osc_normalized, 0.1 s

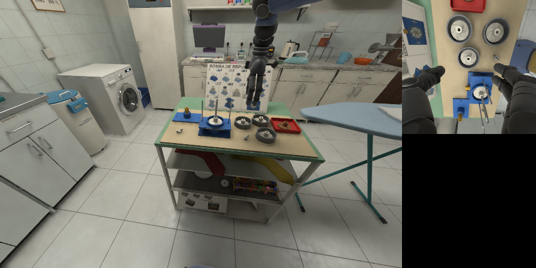R 804 -169 193, -1 0 -100, -100 4 1, 107, tips 0 -65 177, 15 64 178, -15 64 178. Base. Camera 141 5 465, 77 8 -63, 11 -99 0

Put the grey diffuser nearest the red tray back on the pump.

[0.033, -0.095, -0.055, 0.000, 0.000, 0.000, -0.41, 0.000, 0.000, 0.000, 0.000, 0.000, 0.000, 0.000, 0.000, 0.000, 0.000, 0.000, 0.000]
